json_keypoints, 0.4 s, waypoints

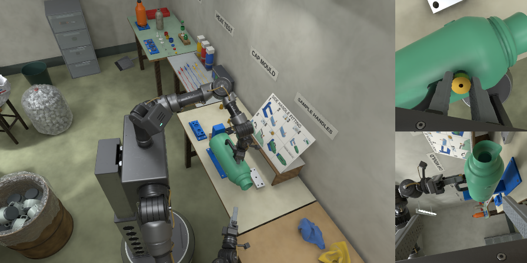R 443 -186 238, 36 93 0, 0 0 -100, 110. L 546 128 250, 0 0 -100, -40 -92 -1, 24. Base. Camera 145 -686 1505, 12 64 -76, 99 -15 3
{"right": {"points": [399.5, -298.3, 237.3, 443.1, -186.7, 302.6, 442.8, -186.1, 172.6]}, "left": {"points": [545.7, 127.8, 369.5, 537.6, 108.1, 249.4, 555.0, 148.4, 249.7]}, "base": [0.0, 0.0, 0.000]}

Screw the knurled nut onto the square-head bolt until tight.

{"right": {"points": [399.2, -298.1, 237.3, 442.8, -186.6, 302.8, 442.3, -185.8, 172.8]}, "left": {"points": [545.7, 127.7, 369.4, 534.2, 117.1, 249.4, 556.9, 139.4, 249.4]}}
